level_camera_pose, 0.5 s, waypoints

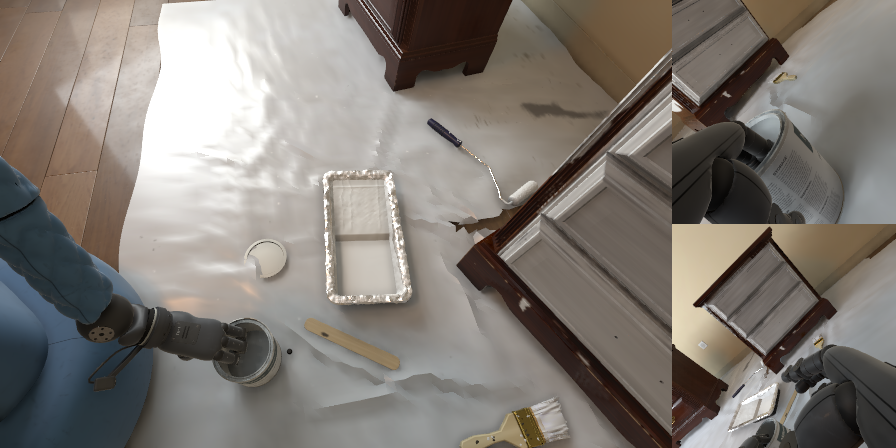R -329 391 -269, 1 20 98, 99 13 -4, 96, tips 17 -13 122, 29 106 124, 6 107 125, -18 107 121. L -203 683 99, 16 99 -1, -98 16 7, 27, tips 17 -27 123, 26 -69 125, 6 -71 124, -15 -72 121. Camera 761, 2 87 50, 100 -3 0
R418598183501520598599513496096t500500500i500500500m500500500r500500500 L449671275516599499402516507027t500500500i500500500m500500500r500500500

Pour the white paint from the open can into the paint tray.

L449671275516599499402516507020t499503501i499510500m500509500r500510500
